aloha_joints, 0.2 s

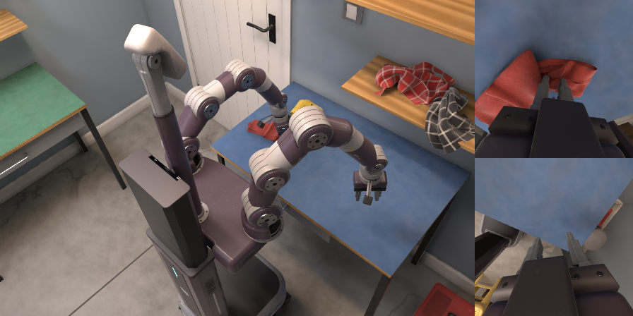R joints 31 10 20 111 8 33 -77, 378 -362 952, 14 1 -99, 63 -78 8, 50. L joints -7 45 24 80 13 30 -40, 509 112 786, 3 -11 -99, -58 -81 8, 22. Torso joints 661. Base. Camera -384 -659 2066, 41 51 -76, 70 -71 -9
[-0.115, 0.789, 0.412, 1.392, 0.225, 0.517, -0.695, 0.23, 0.548, 0.172, 0.347, 1.937, 0.143, 0.574, -1.347, 0.53, 0.661, 0.000, 0.000, 0.000]

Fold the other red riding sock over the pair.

[-0.117, 0.736, 0.399, 1.419, 0.210, 0.554, -0.675, 0.30, 0.548, 0.172, 0.347, 1.937, 0.143, 0.573, -1.347, 0.53, 0.661, 0.000, 0.000, 0.000]
